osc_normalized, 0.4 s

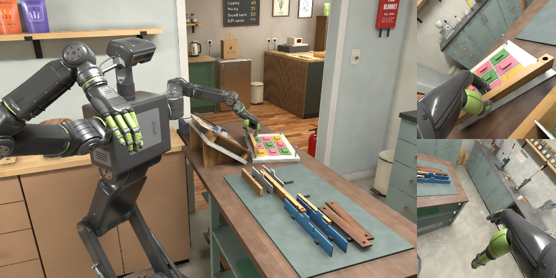R 358 -297 397, 0 0 -100, 100 0 0, 96, tips 15 -12 123, 21 106 124, 4 106 125, -13 107 122, -28 104 102. L 193 637 77, 1 -3 -100, -79 -61 1, 12, tips 15 -33 124, 24 -60 126, 5 -60 125, -10 -42 56, -22 -42 51. Base. Camera 989 -770 687, -57 74 -36, 80 60 -3

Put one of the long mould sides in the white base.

[0.000, 0.000, 0.000, 0.000, 0.000, 0.000, -1.00, 0.000, 0.000, 0.000, 0.000, 0.000, 0.000, 0.000, 0.000, 0.000, 0.000, 0.000, 0.000, 0.000, 0.000, 0.000, 0.001, -0.001, -0.128, 0.000, 0.000, 0.000, 1.00, 0.000, 0.000, 0.000, 0.000, 0.000, 0.000, 0.000, 0.000, 0.000, 0.000, 0.000, 0.000, 0.000, 0.000, 0.000, 0.000, 0.000, 0.000]
